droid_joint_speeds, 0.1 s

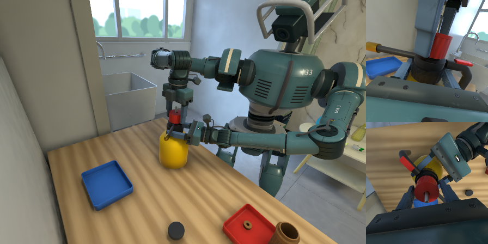R joints 60 91 -47 132 -81 99 -115, 299 -357 221, 1 0 -100, 39 92 0, 62. L joints 71 -18 -112 78 -62 -25 -41, 300 -370 166, 9 -100 0, -100 -9 0, 67. Torso joints 433. Base. Camera 851 -161 534, -83 -25 -50, -33 94 7

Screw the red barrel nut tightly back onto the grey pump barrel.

[-0.05, 0.02, 0.05, 0.00, 0.02, -0.03, -2.13, 0.44, 0.00, 0.00, 0.00, 0.00, 0.01, 0.00, -0.01, 0.48, 0.000, 0.000, 0.000, 0.00]
